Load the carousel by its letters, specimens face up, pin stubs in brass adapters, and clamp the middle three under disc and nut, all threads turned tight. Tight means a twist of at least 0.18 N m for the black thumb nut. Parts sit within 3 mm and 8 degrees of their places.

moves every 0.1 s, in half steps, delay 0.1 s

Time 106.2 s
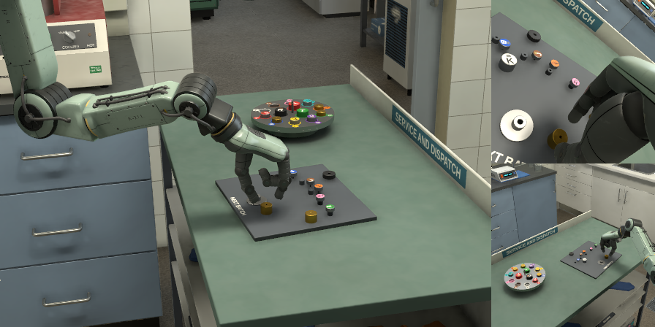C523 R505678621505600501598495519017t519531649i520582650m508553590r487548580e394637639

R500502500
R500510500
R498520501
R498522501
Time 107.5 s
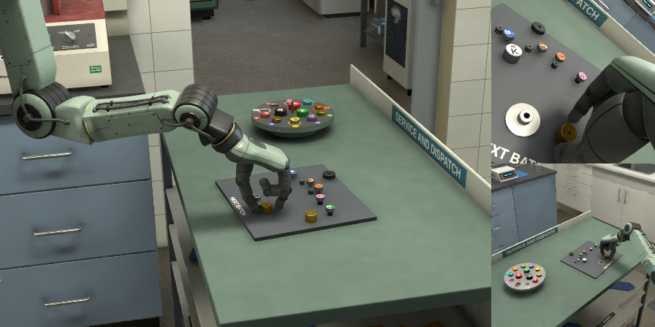C523 R505683621505600501598495519016t519531649i520581650m508553590r487548580e393637639

Ri501493500
Rt500504500i501493500
Rt500504500i501493500
Rt500502500i500496499
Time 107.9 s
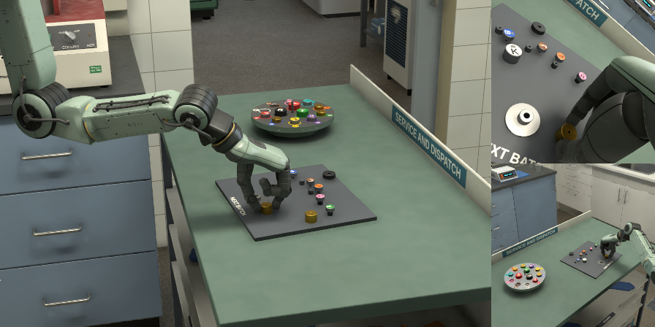C523 R505683621505600501598495519009t519535649i521574651m508553590r487548580e393637639

Rt501507498i501493497m500500498r500500498
Rt501512496i502489495m500499496r500500496
R500490500t501513496i502488496
R500468500t501513496i502487496m500500496r500500496
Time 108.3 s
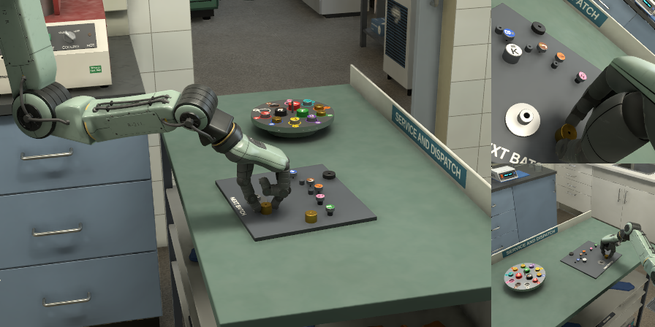C523 R505683621505600501598495519007t520536648i521573650m508552586r487548576e393637639

R501444509t501513497m500500496r500500497
R504426528m500500496r500500497
R507424551500498500500m500500496r500501497
R511436574500496500500
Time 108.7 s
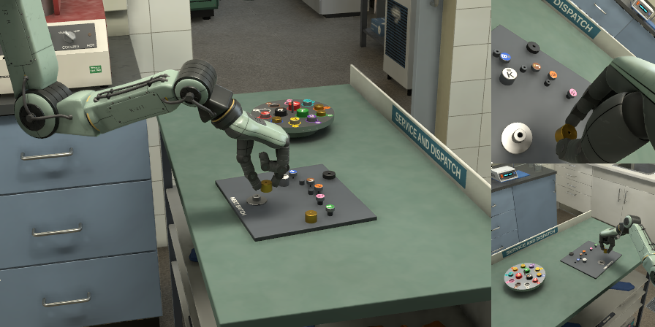C523 R506668627506600501598494520007t519536649i521573650m508552581r487549572e395637639

R512454591501494502500m500500496r500501497
R513468597501494502500
R514478598500494500500m500501497r500501497
R514484601500494500500
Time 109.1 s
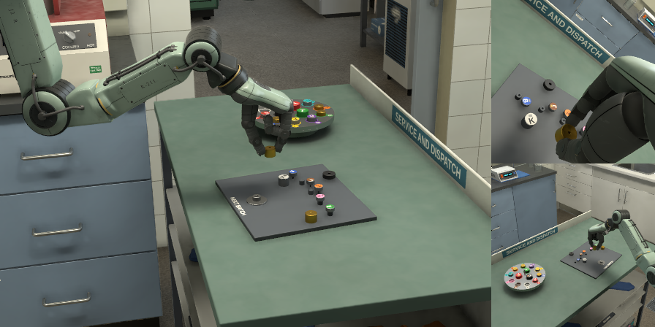C523 R509660648505600501597495524008t519536649i521573650m508553577r487550569e398636642

R512490602502494499500
R515494603502494499500i502488497m500501499r500501499
R515498603500494500500
R515498603500494500500
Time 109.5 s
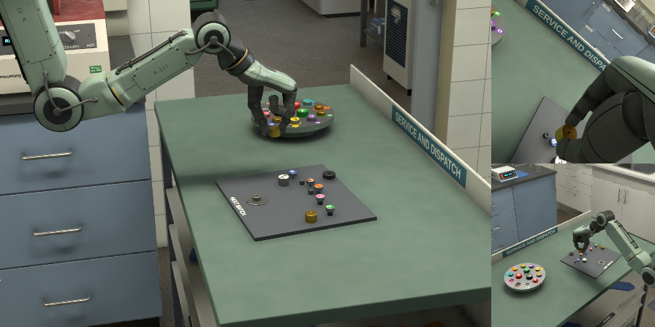C523 R512659671505600500596495528008t519536648i522573650m508554576r487551568e403635646

R514500601503494501500
R512500602503494501500
R512498602502494499500
R512498602502494499500
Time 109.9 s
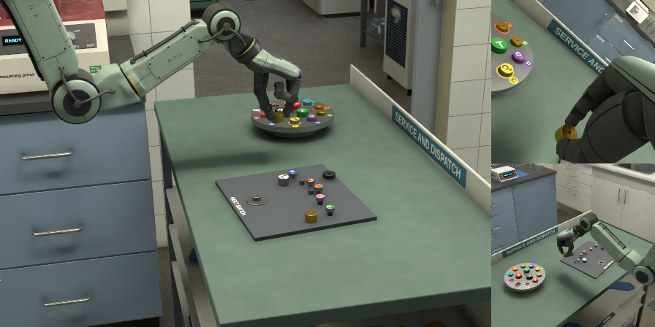C523 R515659694504600501595496532008t519536648i522573650m508554576r487551567e409633653

R514500601502494499500
R515498603502494499500
R515500603502494499500
R514500601502494499500
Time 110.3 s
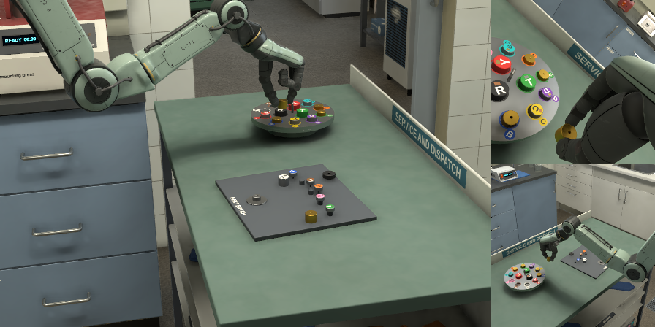C523 R518659717504600501593495536008t519536648i522573650m508554576r487551567e417630662

R514502601502494499500
R514502601502494499500
R514506601502494499500
R514510601502494499500
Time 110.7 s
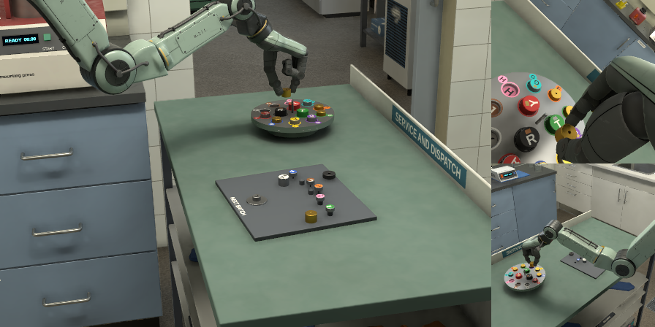C523 R520660740504600502591495540008t519536648i522573650m508554576r487551567e424623674

R513516599502494499500
R512526595502494499500
R511536574502494499500
R507542541
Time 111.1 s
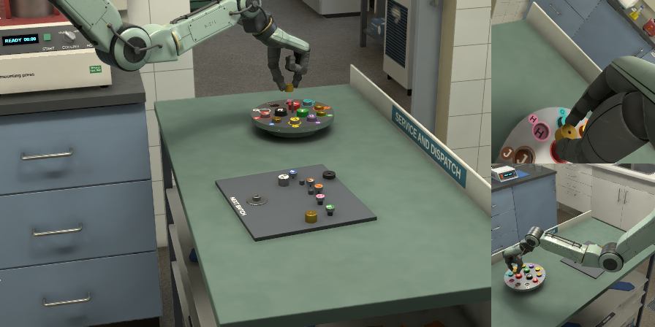C523 R523666760504600502589496545008t519536648i522573651m508554576r487551567e430615686

R503536515
R500520500t502512497
hold
hold
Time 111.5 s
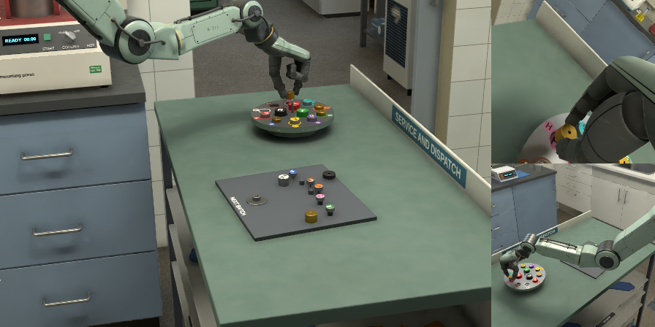C523 R523671762505600502589495545008t520536649i522573650m508554576r487551567e431614687

R502500499
R502502499
R502506499
R502510499
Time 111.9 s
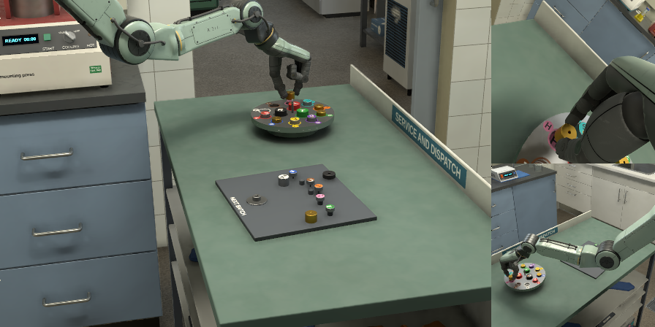C523 R523671762505600503589495545008t520536649i522573650m508554576r487551567e431614687

R502512499
R502512499
R500510500
R500506500
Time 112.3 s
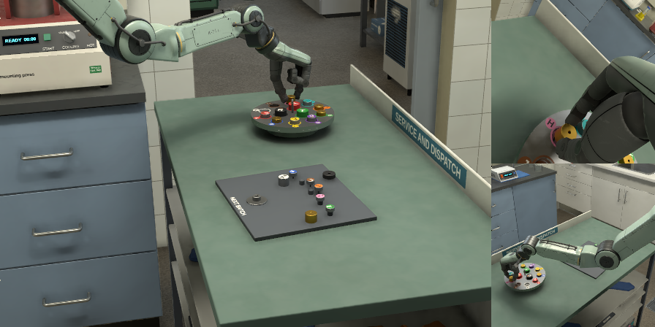C523 R524674762505600503589495545008t520536649i522573650m508554576r487551567e431614687

hold
R500500500
hold
hold
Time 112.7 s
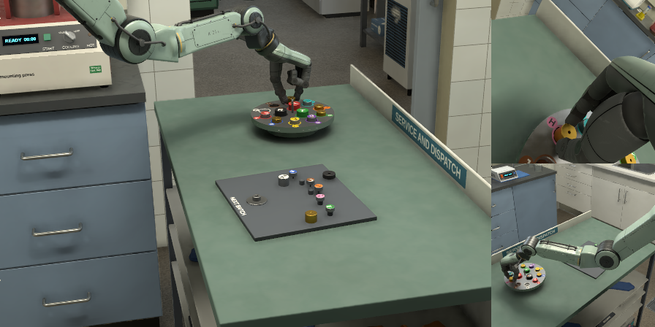C523 R524675762505600503589495545008t520536649i522573650m508554576r487551567e431614687

Rt501507498i501493498
Rt500501500i500499500
Rt500499500i500501500
hold
Rt500499500i500501500
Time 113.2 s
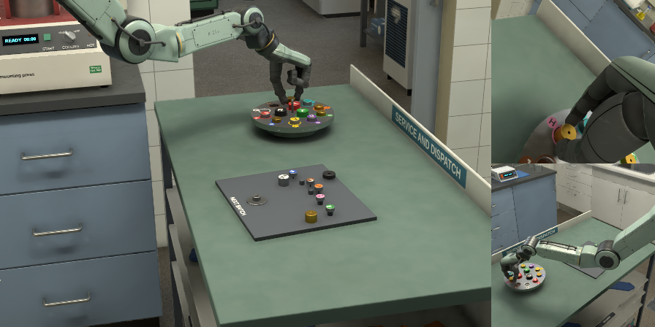C523 R524675762505600503589495545011t520535649i521575651m508554576r487551567e431614687

hold
Rt500496500i499504500
Rt500495500i499507499m500498504r500498505
Rt500496500i499506499m500499504r500497508
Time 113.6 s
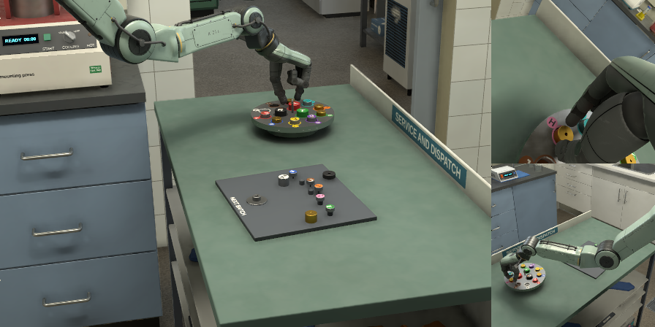C523 R524675762505600503589495545014t520532649i521577651m508554576r487551568e431614687

Rt500499500i499503500m500499509r500497508
Rt500501500m500500507r500499507
Rm500500503
R499490498m500500503
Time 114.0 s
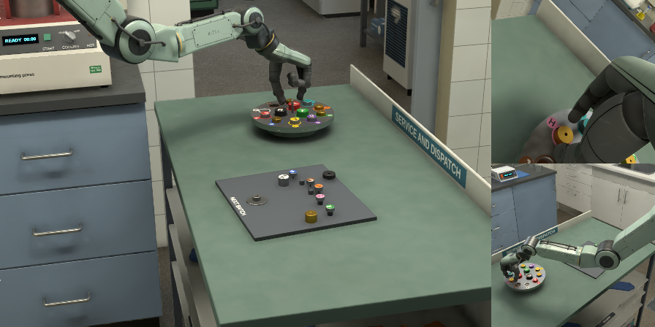C523 R524675762505600503589495545018t520530649i520582651m508553585r487548578e431614687

R499466496r500500501
R500446478
R502438448m499500503r500500501
R501444421498502501500
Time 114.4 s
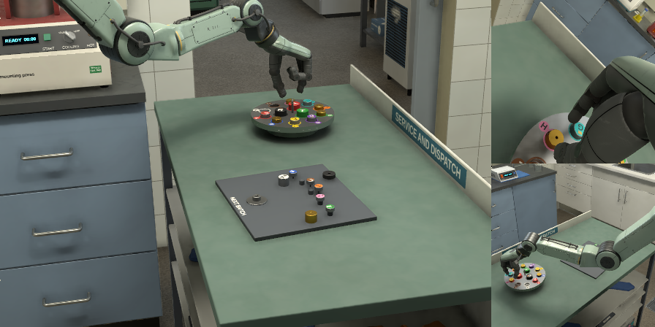C523 R524666759505600503589494545017t520531649i520582651m508552587r487548579e430616683

R502458401498506501500
R502474394498508501500
R503484391498508501500
R503490391498508501500
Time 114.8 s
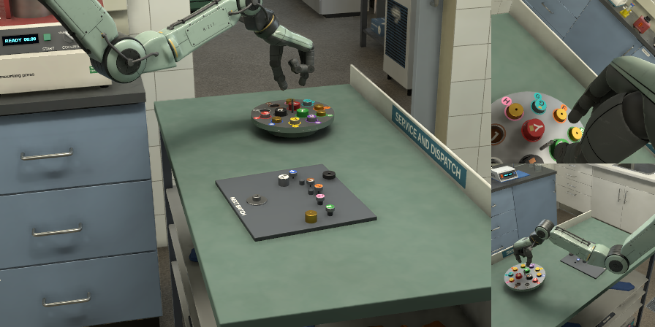C523 R524657737505600502591494541017t520531649i520582651m508552589r487548580e425623672

R501494389498508501500
R503496388498508501500
R503500388498508501500
R501502389498508501500
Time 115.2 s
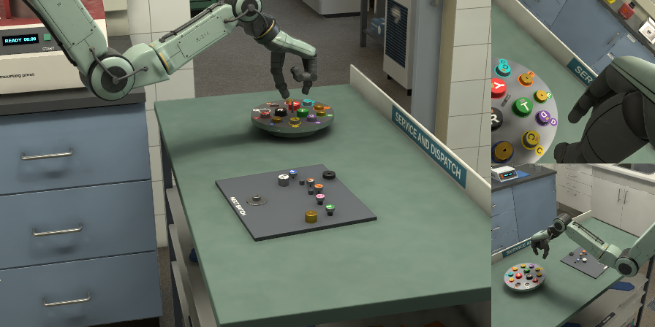C523 R525656713505600502593494535017t520531649i520582651m508552589r487548580e421628661

R501502389498508501500
R503500391500508500500
R503500391500508500500
R503500391498508501500
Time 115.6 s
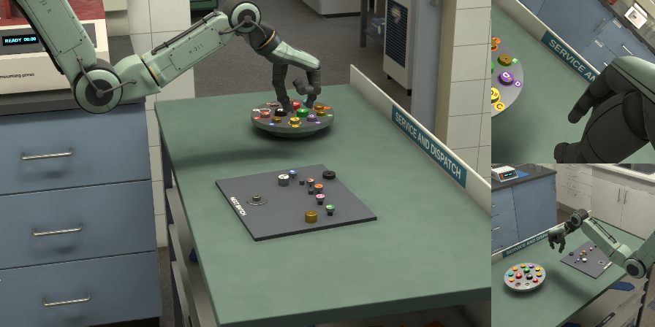C523 R525656688506600502595494529017t520531649i520582651m508552589r487548580e417631652

R503500391498508501500
R503500391498508501500
R503502391498508501500
R503502391498508501500
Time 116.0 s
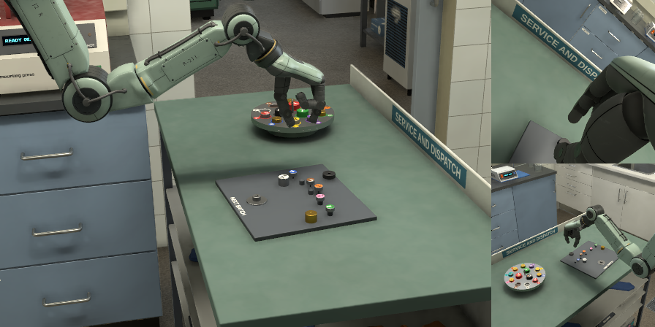C523 R526656664505600501597495524017t520531649i520582651m508552589r487548580e415632645

R501504392500510500500
R501508392500510500500
R502512394497508499500
R505518394497508499500
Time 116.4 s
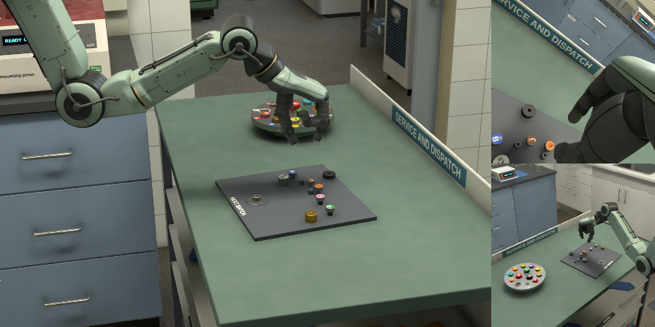C523 R526657639505600501598495517017t520531649i520582651m508552589r487548580e415632638

R503530395498508501500
R501544403500508500500
R500560416500508500500
R500568438497508499500
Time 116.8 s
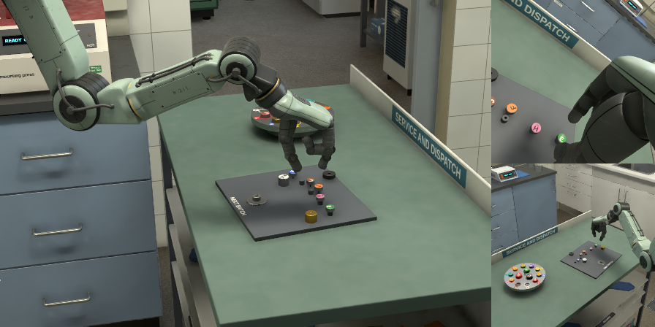C523 R527666617505600501599495511017t520531649i520582651m508552589r487548580e415631632

R501562468
R501548490
hold
R498504501
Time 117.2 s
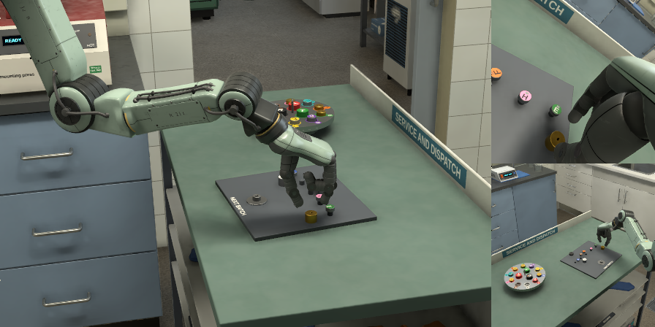C523 R527678610505600500599495509017t520531649i520582651m508552589r487548580e414632632

hold
hold
R501512502
R499524503
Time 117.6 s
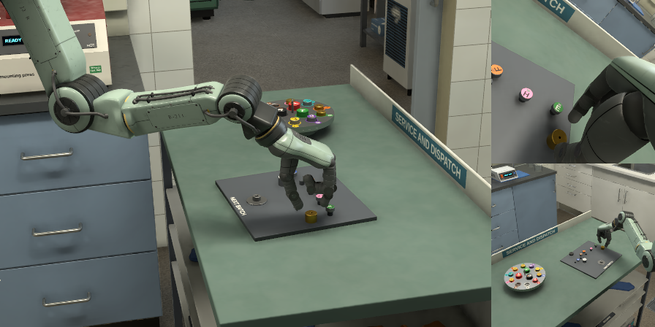C523 R527677610505600500599495509017t520531649i520582651m508552589r487548580e414632632

R498524501
R500518500
R500512500
R500508500
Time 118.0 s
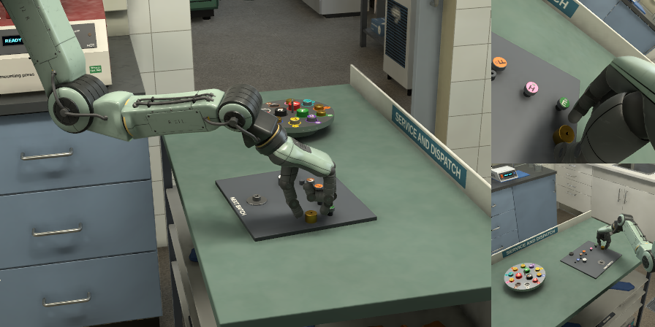C523 R527683610505600500599495509017t520531649i520582651m508552589r487548580e414632632

R500506500
hold
hold
hold
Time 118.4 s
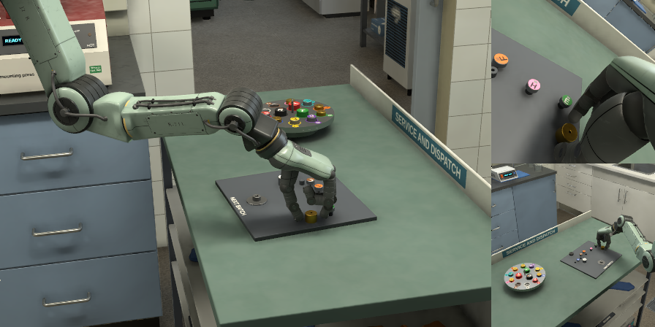C523 R527684610505600500599495509017t520531649i520582651m508552589r487548580e414632632

Rt500504500i501494500
Rt500505500i501493500
Rt500505500i501493500
Rt499505500i500493500
Rt499500500i500497500
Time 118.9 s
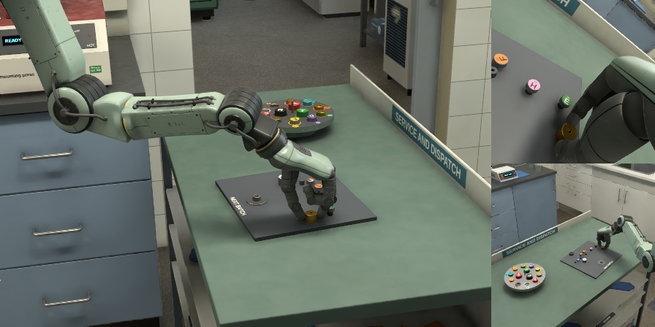C523 R527684610505600500599495509009t520535649i521575651m507552589r487548580e414632632

Rt500505499i500494498m500500499r500500499
Rt502510497i502490496m501500496r500500497
Rt502514496i502487496r500500496
R499486503i502488496m500500496r500500496
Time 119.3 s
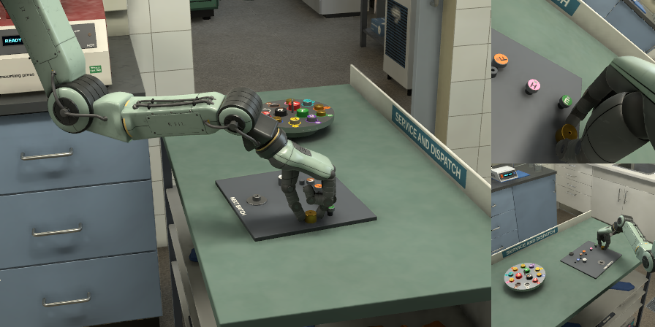C523 R527684610505600500599495509008t519536649i521573650m508552586r487548577e414632632

R499462506t502514496i502487496m500500496r500500496
R498444523m500500496r500500497
R495434554m500500496r500500497
R493442584501496502500t502513497m500500496r500501497
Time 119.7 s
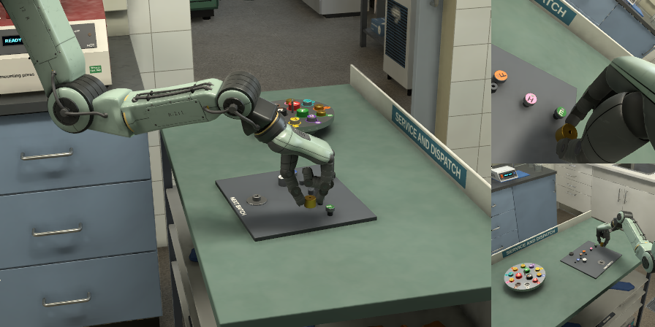C523 R526673616505600500599495509007t519536648i521573650m508553582r487548573e413632634

R491458599501488502500
R491474606500482500500m500500497r500501497
R491484606500480500500
R490490609503480501500m500501497r500501498
